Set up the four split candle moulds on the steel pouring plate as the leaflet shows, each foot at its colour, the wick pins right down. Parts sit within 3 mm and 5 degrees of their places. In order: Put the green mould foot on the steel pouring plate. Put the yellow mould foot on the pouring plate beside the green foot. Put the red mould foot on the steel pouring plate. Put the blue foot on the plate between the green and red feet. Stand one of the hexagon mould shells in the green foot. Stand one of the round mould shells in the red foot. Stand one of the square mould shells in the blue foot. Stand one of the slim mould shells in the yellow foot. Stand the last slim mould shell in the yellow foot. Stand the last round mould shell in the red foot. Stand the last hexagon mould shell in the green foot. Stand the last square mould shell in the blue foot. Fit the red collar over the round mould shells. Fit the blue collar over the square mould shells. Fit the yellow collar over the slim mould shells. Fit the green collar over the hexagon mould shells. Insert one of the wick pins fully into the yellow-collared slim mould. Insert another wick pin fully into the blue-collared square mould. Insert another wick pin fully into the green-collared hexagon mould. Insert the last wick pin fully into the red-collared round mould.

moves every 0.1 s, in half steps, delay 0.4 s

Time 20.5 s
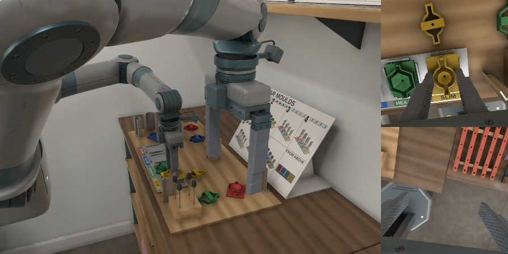C524 R517579371500600500541500409128e471501300 L481651482500600500533500406040e434573553

L498514500
L498514500
L496514499
L496512499
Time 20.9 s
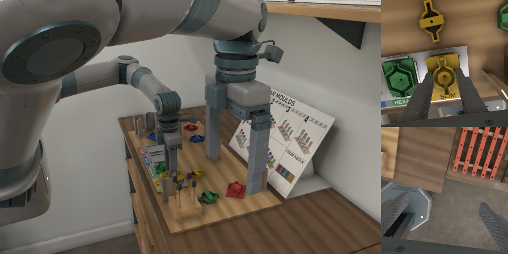C524 R517579371500600500541500409128e471501300 L481652482500600500533500406040e434573553

hold
L498502500
hold
hold
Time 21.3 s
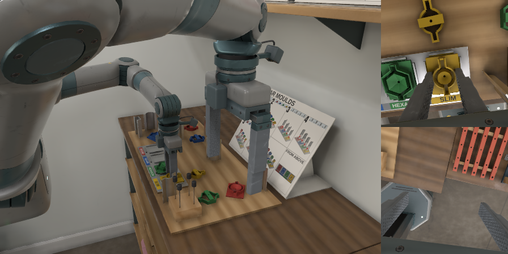C524 R517579371500600500541500409128e471501300 L481655482500600500533500406040e435575553

L498500500500500500526
hold
hold
hold
L498484500
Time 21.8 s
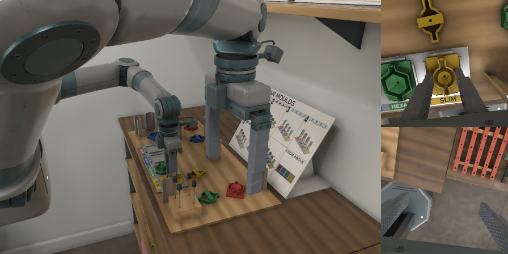C524 R516579371500600500541500409128e471501300 L481655482500600500533500406052e435575553

L500460500
L515444495500490500500
L542446486500478500500
L571460479500462500500
L597478472500450500500
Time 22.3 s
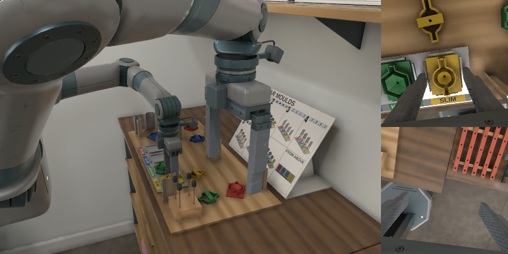C524 R517579371500600500541500409128e471501300 L481653482500600500533500406066e435574553

L610492468500444500500e567498435
L614500467500440500500e570500426
L614504465500440498500
L614508467502440498500
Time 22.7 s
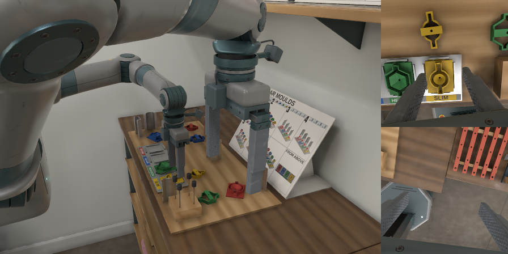C524 R516579371500600500541500409128e471501300 L490646480500600500548500412066e442570547

L614510467502440498500
L612512467502440498500
L600512470501446496500
L581512477501458496500
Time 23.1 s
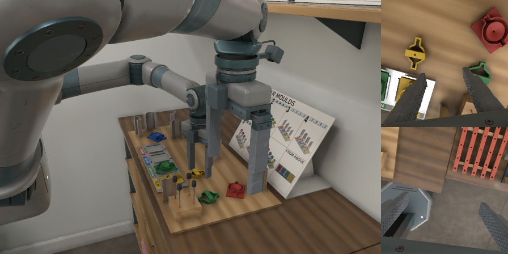C524 R517579371500600500541500409128e471500300 L513646473499600500579501439066e454571533

L554508486499472496500
L527504493
L508500499499494496500
hold
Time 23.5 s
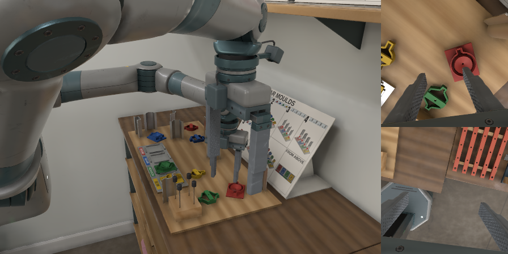C524 R517579371500600500541500409128e471500300 L532648467499600500595501469066e463573517

hold
hold
L498518502e506506491
L498536502
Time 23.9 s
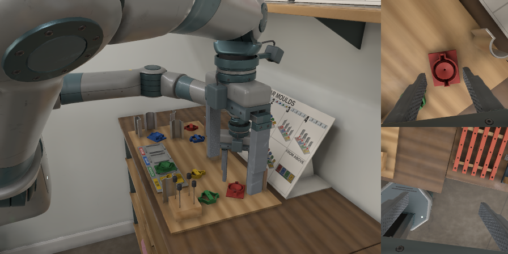C524 R517579371500600500541500409128e471500300 L535649466500600500597500475066e465574514

L498544502
L498536502500500500500
L498522502
hold
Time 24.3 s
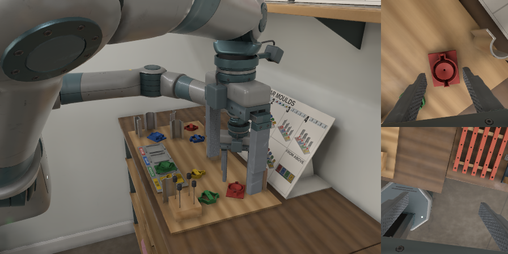C524 R517579371500600500541500409128e471500300 L536651467500600500597500475066e465575514

hold
hold
L496496501500500500477
hold
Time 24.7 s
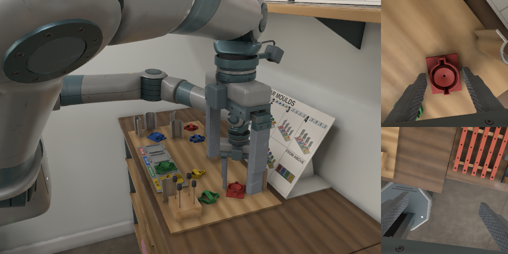C524 R517579371500600500541500409128e471500300 L536657467500600500597500475066e465578513

hold
L498498500
L496494503
L488478510500504500500
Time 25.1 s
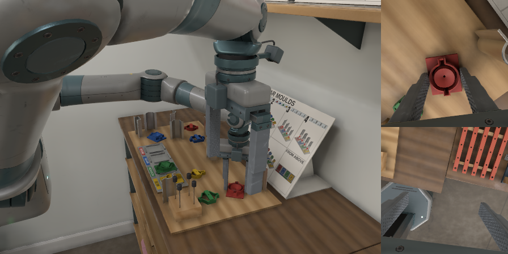C524 R517579371500600500541500409128e471500300 L536657467500600500597500475052e465578513

L476460523500508500500
L453454545500516500500
L431460567500524500500
L417468582500530500500e439476601
L411476589500532500500e433482600
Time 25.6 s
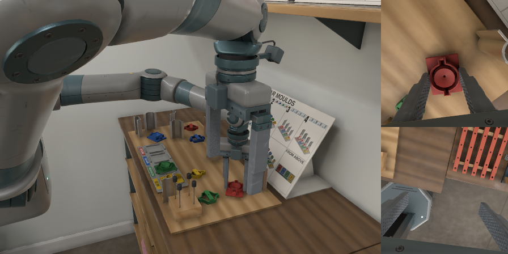C524 R517579371500600500541500409128e471500300 L534654468500600500596500473052e464576516

L409482590500532502500e426484597
L407486590500532502500e423488591
L407490590498534502500
L407490592498534502500
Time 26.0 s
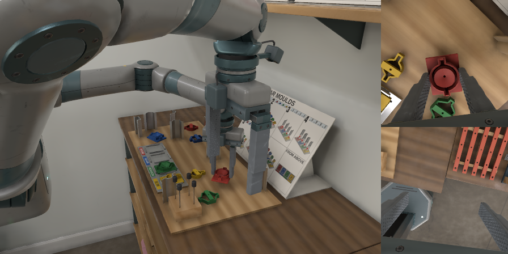C524 R516579371500600500541500409128e471500300 L519648483501600501589499455052e453572533

L407492592500534502500
L407492592500534502500
L409494590500534502500e402496567
L409496590500532502500e397492561
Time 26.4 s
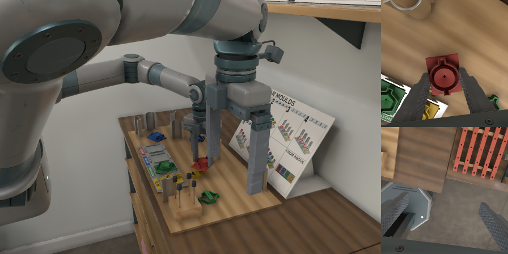C524 R517579371500600500541500409128e471500299 L503646499501600500578499438052e438570550

L409498590500532502500
L407498590500532502500
L409498590500534502500
L409502590500534502500
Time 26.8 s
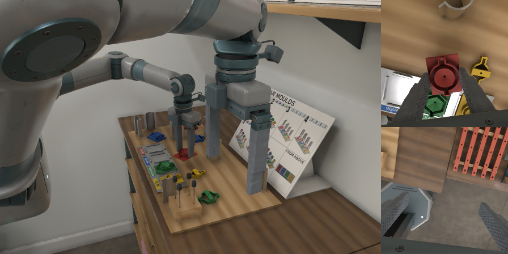C524 R517579371500600500541500409128e471500299 L489645514501600500565499424052e419569563

L412510587500532502500
L417516582500530502500e399504526
L434526563502522500500e422504516
L455532543502516500500
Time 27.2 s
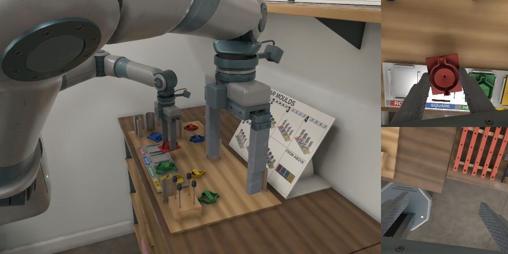C524 R516579371500600500541500409128e471500300 L471646532500600500546499411052e399570572

L477526520
L491512508
hold
hold
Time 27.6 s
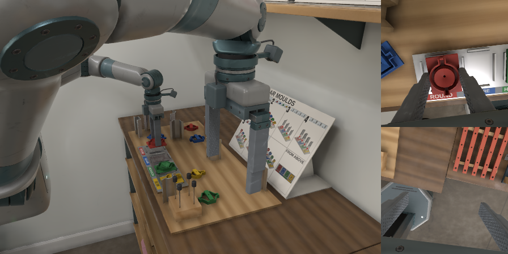C524 R516579371500600500541500409128e471500300 L460650542501600500534500406052e383571575

hold
L498502498
L498506498
L498512498
L500514498
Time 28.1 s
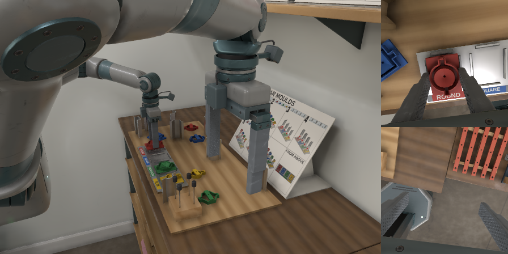C524 R516579371500600500541500409128e471500300 L460652543500600500533500406052e382571575

L500512500
L500510500
L498506498
L498502498
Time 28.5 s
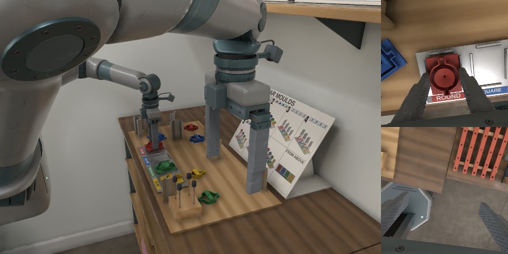C524 R516579371500600500541500409128e471500300 L459654543500600500533500406052e382572575

hold
hold
L498500498500500500510
hold
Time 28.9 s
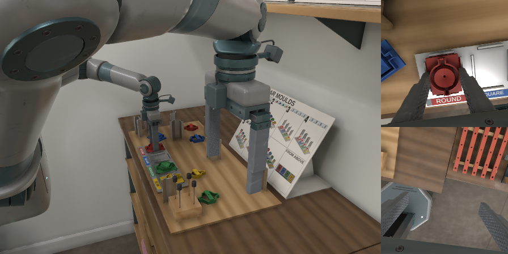C524 R516579371500600500541500409128e471500300 L460655543500600500533500406052e382573575

hold
hold
L500480500
L500450500
L499426506500508500500
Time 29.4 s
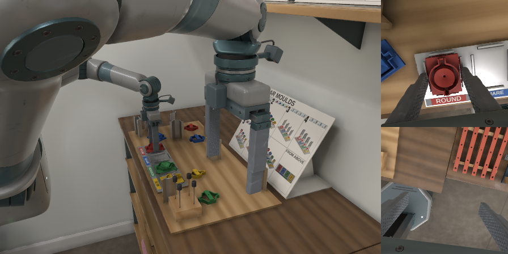C524 R516579371500600500541500409128e471500300 L459656543500600500533500406062e382573575

L497422519500522500500
L497440539500542500500
L497466564500566500500
L496490580500584500500e478494502
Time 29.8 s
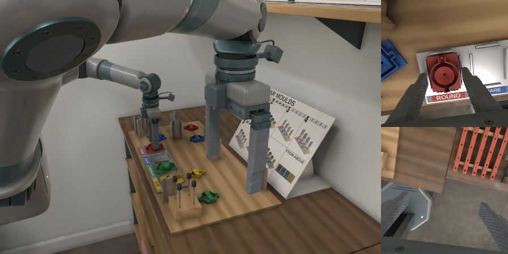C524 R516579371500600500541500409128e471500300 L460647544500600500530500405062e381571576

L496506588500592500500e480496502
L496514590500596500500
L496518590502596500500
L496524578502582500500
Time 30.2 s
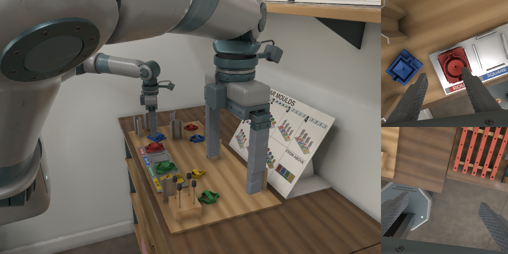C524 R516579371500600500541500409128e471500300 L459641554500600500496500400062e377568576

L498534557502562500500
L498532533502538500500
L499520514
hold
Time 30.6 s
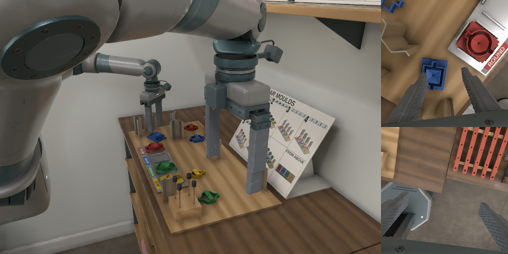C524 R516579371500600500541500409128e471500300 L459645570500600499443499418062e374569576

hold
hold
hold
hold
